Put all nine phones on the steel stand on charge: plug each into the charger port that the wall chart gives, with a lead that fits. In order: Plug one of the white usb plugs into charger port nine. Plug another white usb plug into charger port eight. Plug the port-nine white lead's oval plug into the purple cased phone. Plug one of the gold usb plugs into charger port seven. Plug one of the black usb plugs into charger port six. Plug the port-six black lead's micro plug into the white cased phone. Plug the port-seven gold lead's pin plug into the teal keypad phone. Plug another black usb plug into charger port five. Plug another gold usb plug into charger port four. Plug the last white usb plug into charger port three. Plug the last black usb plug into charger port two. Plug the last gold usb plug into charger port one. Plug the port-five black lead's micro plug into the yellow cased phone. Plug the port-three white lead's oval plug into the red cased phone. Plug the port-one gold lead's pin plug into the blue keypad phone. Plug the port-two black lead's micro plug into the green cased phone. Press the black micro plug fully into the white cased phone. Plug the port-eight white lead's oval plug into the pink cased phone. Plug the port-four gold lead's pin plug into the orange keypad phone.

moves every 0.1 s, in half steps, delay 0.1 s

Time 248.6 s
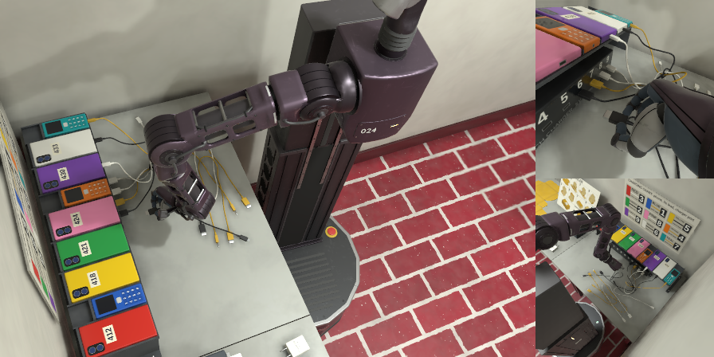C557 R467848436461591483461500592005t515526590i515551591m506538553r491536547l482534543e481746423

hold
hold
hold
hold
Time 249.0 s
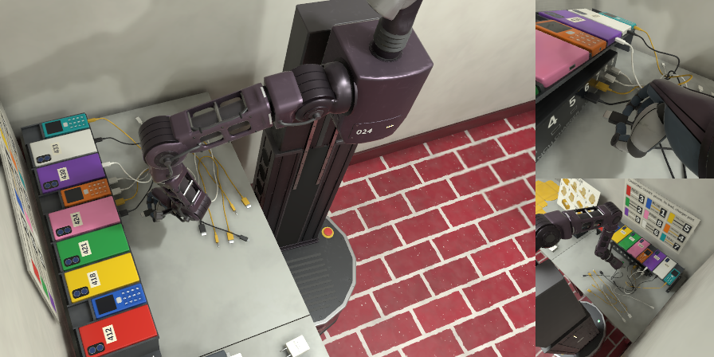C557 R465848435461591483461500592006t515526590i515550592m506538553r491536547l482534543e478746421

hold
hold
hold
hold
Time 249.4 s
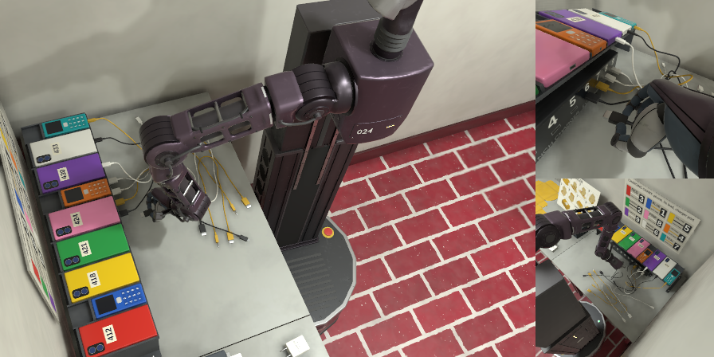C557 R465848435461591483461500592006t515526590i515550592m506538553r491536547l482534543e478746421

R495510497500500504500
R486522492499502506500
R475530487499502511500
R470532484497502514500
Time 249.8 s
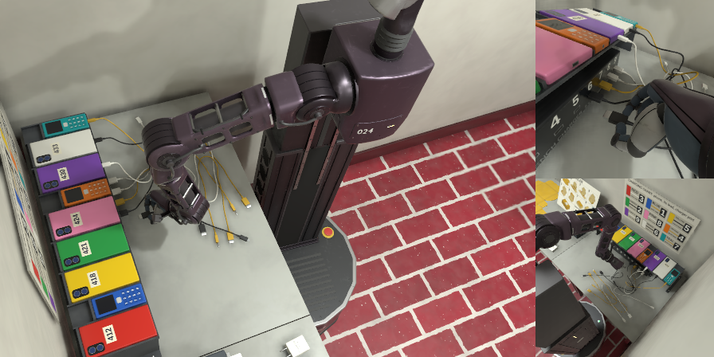C557 R463851434459589483461499592006t515526590i515550592m506538553r491536547l482534543e479748422

R470524484498502512500
R473514488499502511500t500506498i501494498
R481506490t500505498i501495498l500501500
R488502493
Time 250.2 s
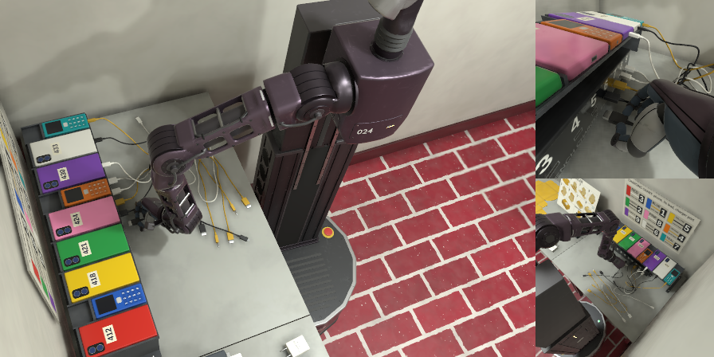C557 R456856431451586483463497593005t515526590i515550592m506538553r491536547l482534543e481755422

R494498494
hold
hold
hold
R498498499502504501500
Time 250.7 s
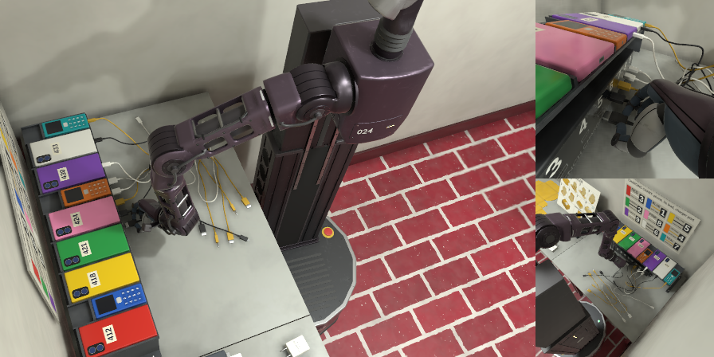C557 R455856431451585483463497593005t515526590i515550592m506538553r491536547l481535543e481755422

R496500498502506501500
R496500495502506501500
R496498495
R495498497
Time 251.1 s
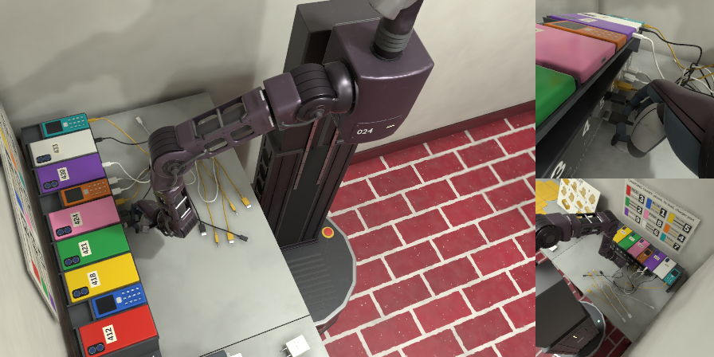C557 R454856430450585485465496594005t515526590i515550592m506538553r491536547l481535543e482756422

R495498497
R493498496500502500500
R494498494500504500500t501506498i501494497
Rt501507498i501493497
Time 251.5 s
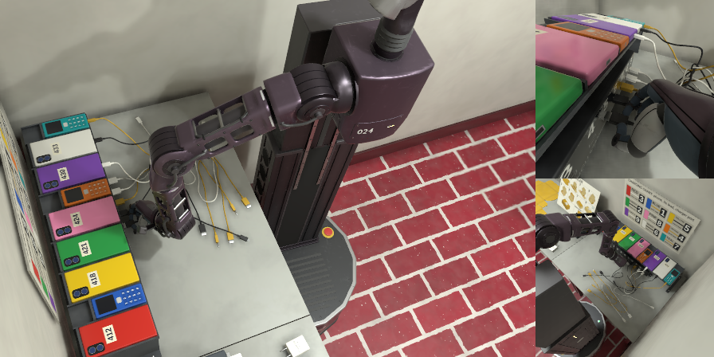C557 R453856430450585486466496594005t514526590i515550592m506538553r491536547l481535543e482756422

Rt501508497i501492496
R496500498t502509497i502491496
Rt502510496i502490495
Rt502511495i502489494
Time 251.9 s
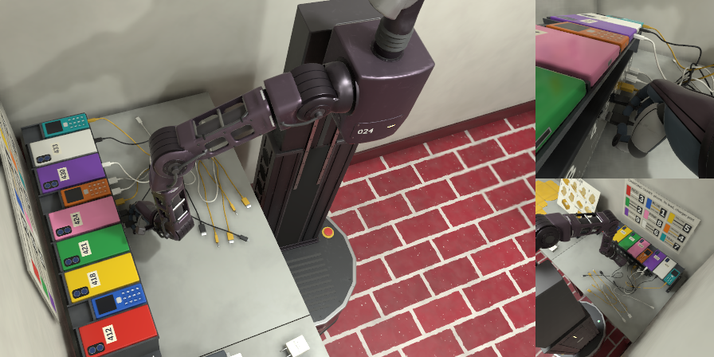C557 R452856430450586487468496595005t514526590i515550592m506538553r491536547l481535543e482756422

R495500497t503516492i503485491
R493500496500502500500t503519490i504482488
R492498494500504500500
R490498493t503520489
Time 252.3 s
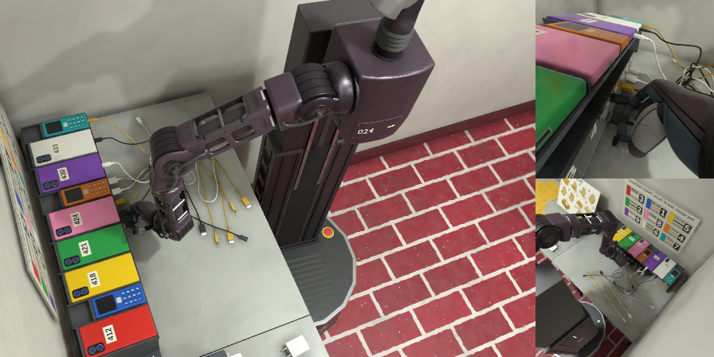C557 R452856429450586487468496595005t513526590i515550592m506538553r491536547l481535543e482756422

R488498493499502502500
R488500493499502502500
R488500493
hold
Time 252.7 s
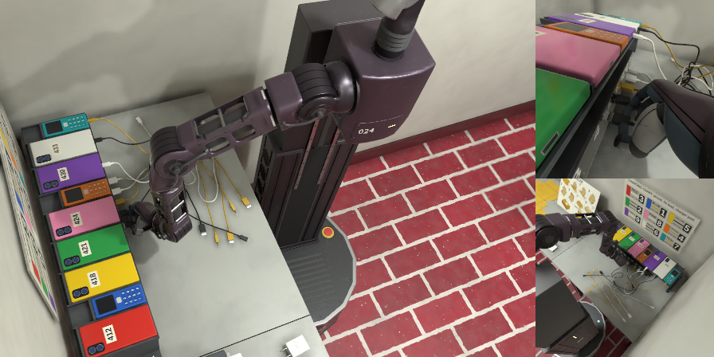C557 R452856429450586488471496596005t512527590i515551592m506538553r491536547l481535543e482756422

hold
hold
R499498497t505517491i504483489
R503498499t504509496i502491494m500499504r500500501l500500501
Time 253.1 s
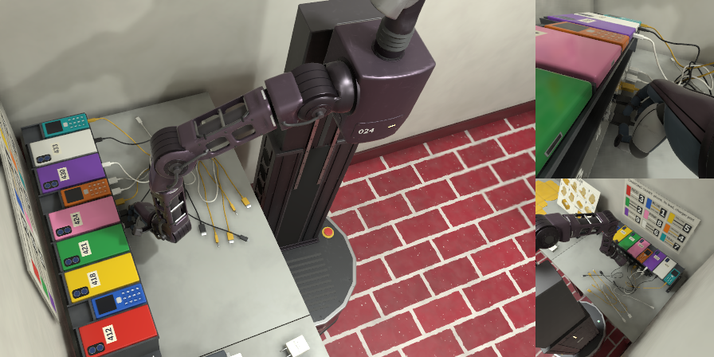C557 R451856429450586488471496596005t511527590i515551592m506538553r491536547l481535543e482756422

R505500498t503500499i500501498m500499507r501498506l501499503
Rt502496500i499505499m499500506r501498507l501498504
R504498497t502496501i499506500m499500505
R504498500t501496501i499505500m500500504r500500504
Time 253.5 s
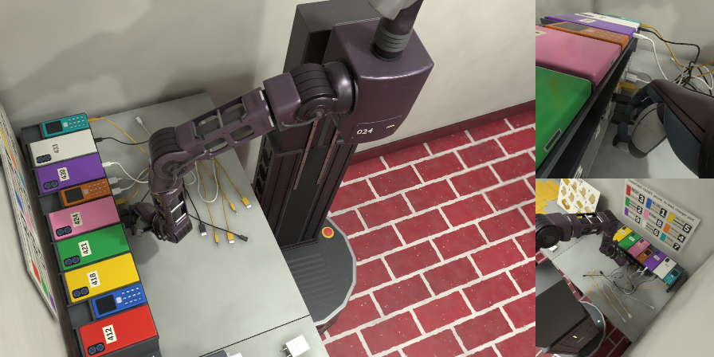C557 R452856429449585488471496596006t514526589i515552591m506537559r492534552l482534546e482756422

R509500505500496496500i500504500r500500502l500500501
R515504510500492491500t500499500i500503500l500500501
R516504513501486485500t500501500i500500501l500500501
R513502514500484482500t500501500i500499500l500500501
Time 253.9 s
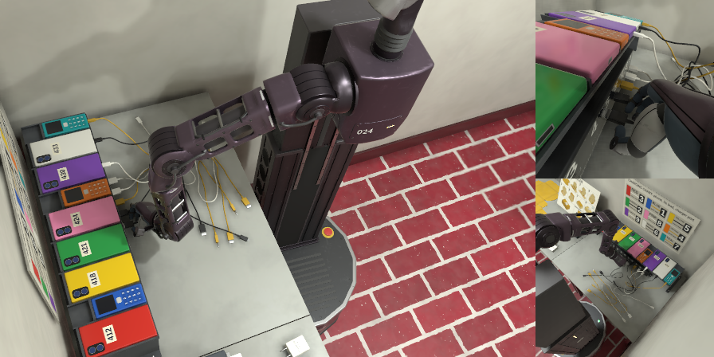C557 R453856429452587487468497595012t514522590i514558591m506537563r492534555l482533548e481755422

R509500509499488488500i500498500l500499502
Rl500500501
Rl500500501
Rl500500501
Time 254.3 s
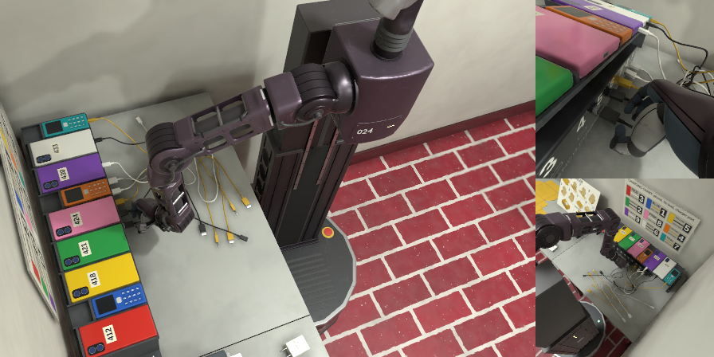C557 R455857431461590483460500592010t514523590i515556591m506537563r492534556l482533549e480753422

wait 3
R502502501
hold
R500500500
Ri499500501
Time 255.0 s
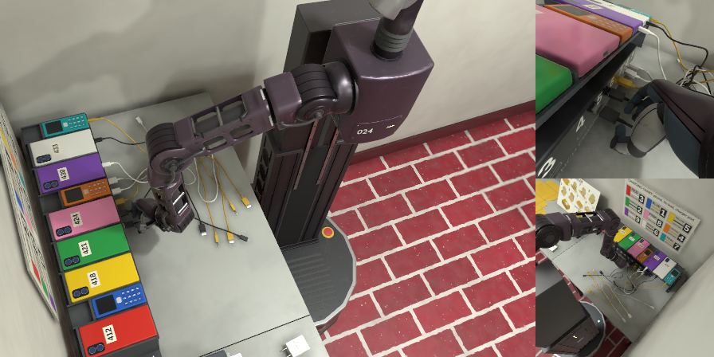C557 R455857431461590483460500592010t514523590i515556591m506537563r492534556l482533550e481753423

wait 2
Rt500505500i501494500
hold
Ri501494499
Ri501494500
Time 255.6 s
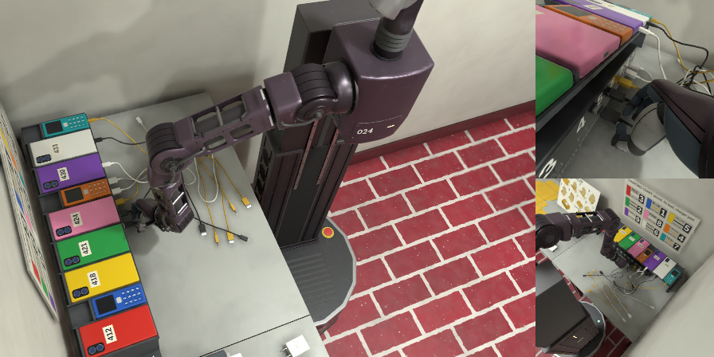C557 R455857431461590483461500592004t514527591i515551592m506537563r492534556l482533550e480753423

Ri500495500
Rt500496500i500495500
Rt500496500i501495499
Ri501495499
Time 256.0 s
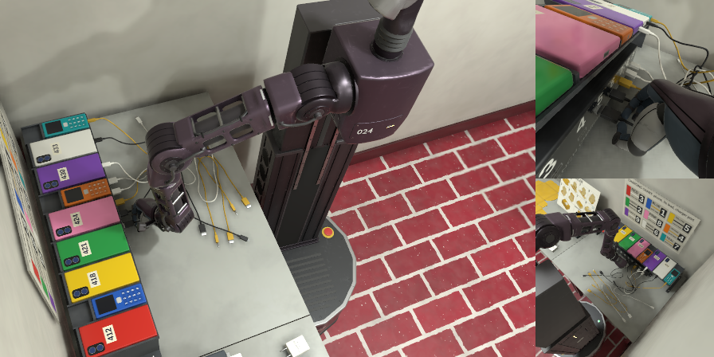C557 R455857431461590483460500592001t514526590i516545592m506537563r492534556l482533550e480753423

Ri501495499
Rt500501500i500499500
Rt500505499i500497498m500500499r500500499l500500499
Rt500506498i500497497m500500497r500500497l501500498
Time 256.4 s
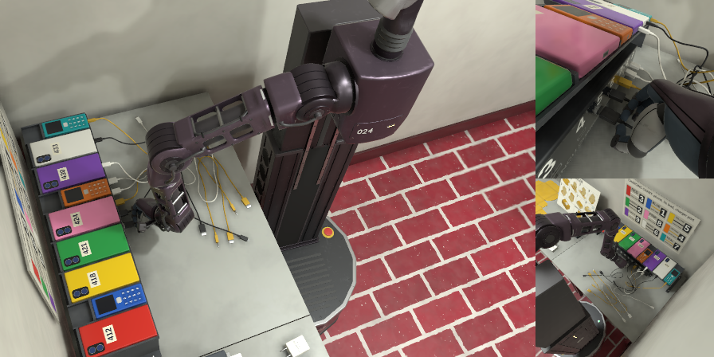C557 R455857431461590483461500592001t514525591i516541592m506537563r492534556l482533550e480753423

R501498498
R496496495501500498500t501505499i501496498m500500497l501500498
R493494492m500500497r500500498l500500498
R490494490r500500498l500500498
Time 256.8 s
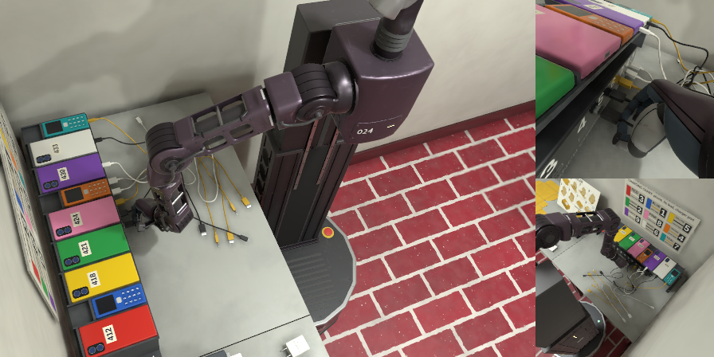C557 R455857431461591484461500592000t514528590i517541591m506537559r492534553l483533548e480753422

R486494488t501505498i501494497m500500497r500500498l500500498
R484496487t501506497i501493496r500500498l500500498
R482498486t501507497m500500497r500500498
R482498486i502492495r499500498l500501498
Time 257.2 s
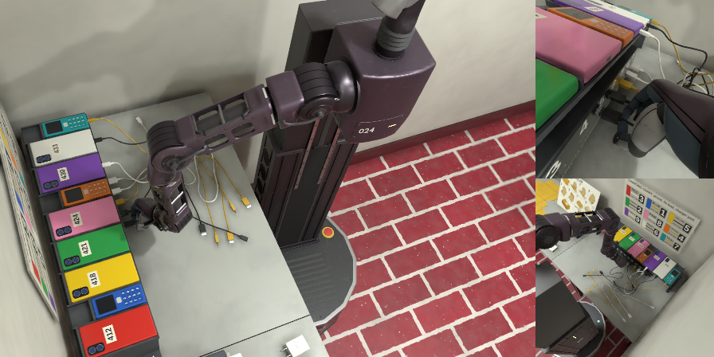C557 R454856431462591484461500592000t514529590i516541590m506537556r492533550l482533545e480752422

R481498485t502508497i502491495m500500498r499501498
Rm500501498
Rl500501499
Rr500501499
R478500486
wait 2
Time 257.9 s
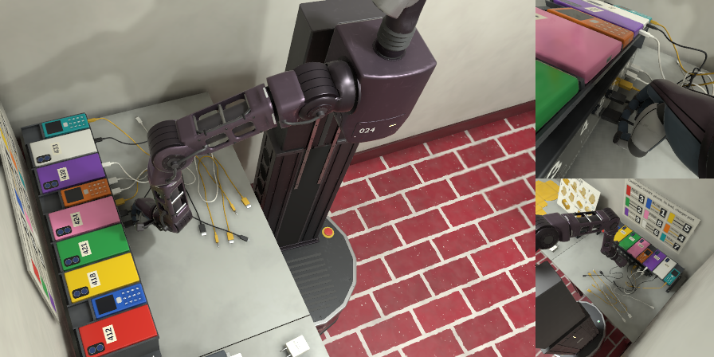C557 R454856431462591484461500592000t514529589i516541590m506538553r491535548l482535543e480752422

R490500493i502492495r500501500
R500500500t501505498i501496497m500500502r500500501l500500501
R502500501t501501500i500505500m500499503r500500503l501498502
Rt500497501i498511501m499499508r500499507l500499504
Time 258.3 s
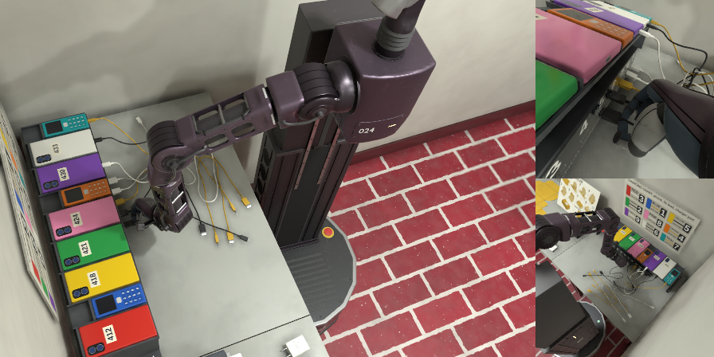C557 R455856431461591483461500592000t514529590i516541590m506538553r492535548l482535543e480752422

Ri498512501m499500505r500499506l500499503
R502496501t500496501i498511502m500500505
R505494503m500500503r500500502l500500501
R512492504t501499500i500501500l500500501
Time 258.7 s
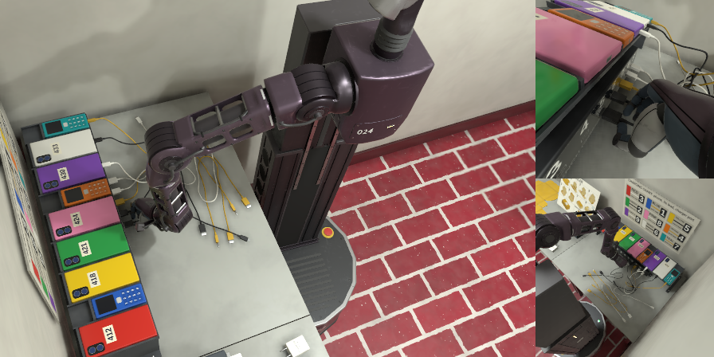C557 R454856431461591483461500592006t514526591i515553591m505537560r492534554l482533547e480752422

R520486506i500498500r500500501l500500501
R527480510l500500501
R534468513t500501500l500500501
R542460515l501500502
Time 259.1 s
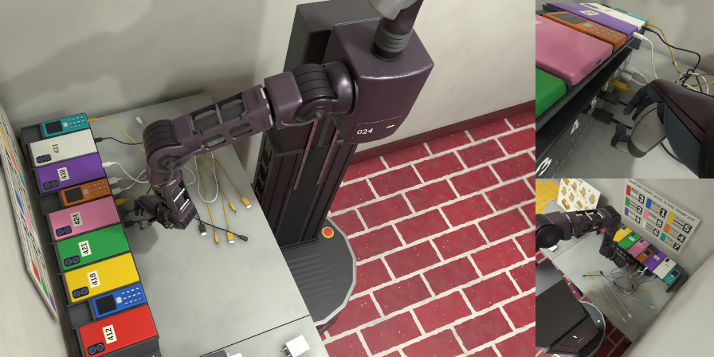C557 R458853432461591483460500592007t515525591i515554592m505537562r492534555l482533548e479749422

R536462513
R525472509
R513484505500500500500
hold
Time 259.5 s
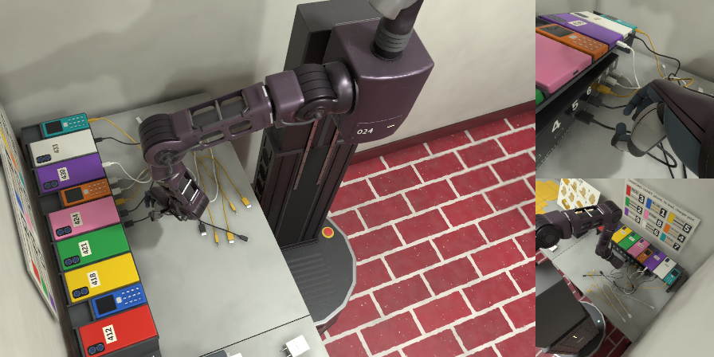C557 R464846435461591483460500592006t515526591i515553592m505537562r492534555l482533550e478744421

hold
hold
R491506495
R479516489
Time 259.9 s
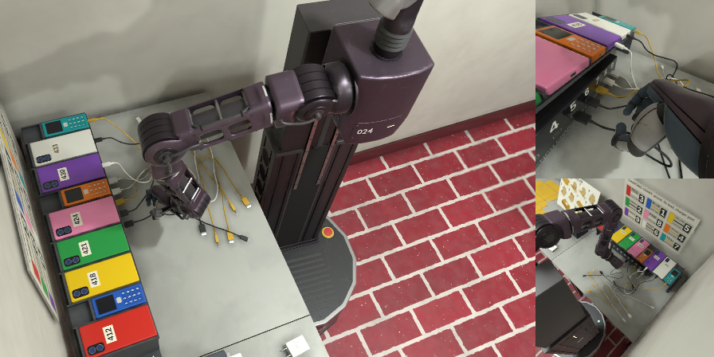C557 R465846435461591483460500592006t515526591i515553592m505537562r492534555l482533550e478743421

R470526484
R466532482
R472534485
R480534487
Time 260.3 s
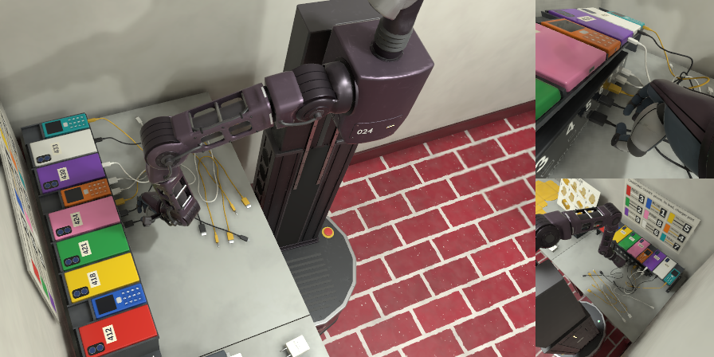C557 R458851432461591483461500592006t515526591i515553592m505537562r492534555l482533550e478747421

R489528492
R494520494
hold
R502502501
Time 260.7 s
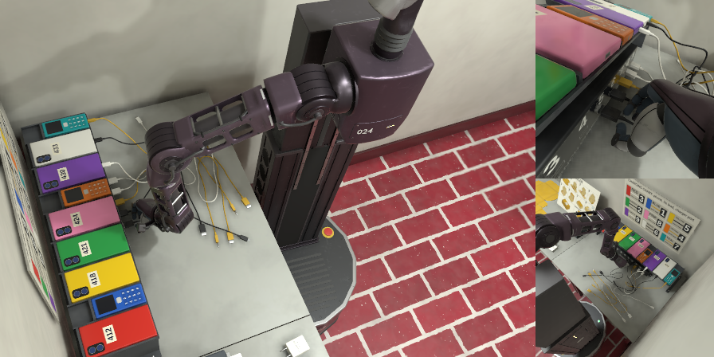C557 R455857431462591483461500592006t515526591i515553592m505537562r492534555l482533550e480752422

R502500501
hold
hold
Rt500502500i501496500
Rt500504500i501495500
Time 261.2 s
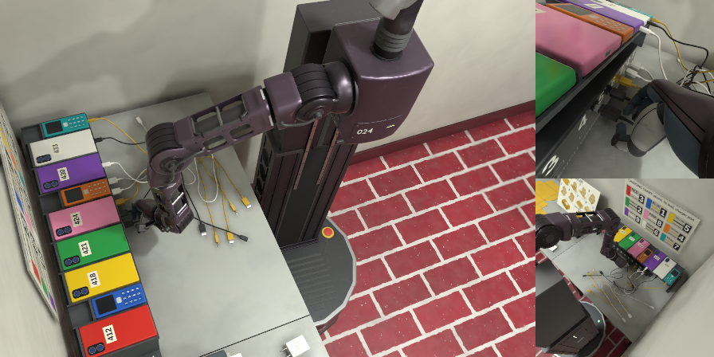C557 R455857431462591483460500592006t515526591i515553592m505537562r492534555l482533550e480753422

Ri501495500
Rt500503500i500495500
Rt500503500i500495500
Rt500503500i500495500
